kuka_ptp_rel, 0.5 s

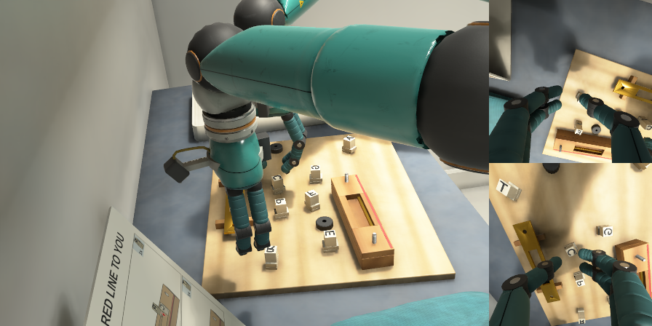R joints 128 52 -93 86 -73 81 64, 565 -96 76, 0 0 -100, -100 9 0, 24, tips 0 -21 146, 12 19 146, -12 20 147. L joints 133 53 -98 81 -68 81 -18, 586 123 102, 0 0 -100, 35 -94 0, 24, tips 0 21 146, 12 -20 146, -12 -20 146. Torso joints 363. Base. Camera 485 659 526, 15 -85 -51, -99 -10 -11

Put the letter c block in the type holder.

R: PTP_REL {A1 -1.40, A2 -0.70, A3 -0.37, A4 0.01, A5 -1.08, A6 -1.39, A7 0.40}
L: PTP_REL {A1 -0.03, A2 -0.04, A3 0.00, A4 -0.09, A5 0.01, A6 0.01, A7 -0.06}
L: GRIP(23.7)
